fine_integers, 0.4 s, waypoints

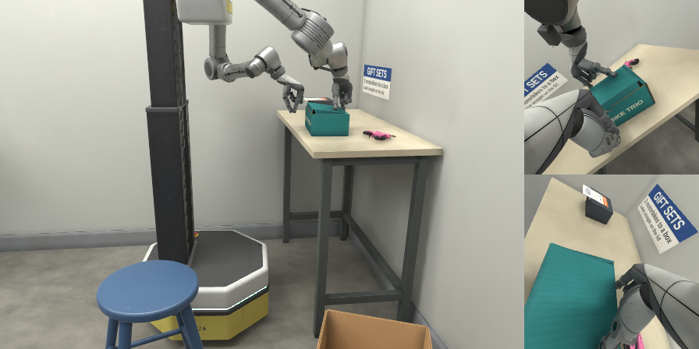R 560 96 871, -4 -21 -98, 52 83 -20, 75, tips 8 -13 132, 16 110 135, 7 47 80, -11 44 71. L 374 102 869, 1 -1 -100, -100 -5 -1, 0, tips 17 -40 133, 20 -53 135, 7 -47 74, -11 -44 66. Base. Camera 214 -1589 1129, 2 95 -30, 100 -2 0
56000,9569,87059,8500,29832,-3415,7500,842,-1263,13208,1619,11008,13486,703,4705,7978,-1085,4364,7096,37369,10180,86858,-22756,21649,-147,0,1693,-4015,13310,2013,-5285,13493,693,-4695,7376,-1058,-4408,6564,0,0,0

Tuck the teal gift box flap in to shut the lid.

55953,9284,86312,8574,29705,-2172,5932,966,-387,13454,1694,11432,13348,705,4706,7988,-1085,4363,7105,34209,9933,89745,-22760,21656,-97,38,1787,-4378,13208,1915,-5585,13493,691,-4690,7433,-1061,-4410,6595,1,-2,2
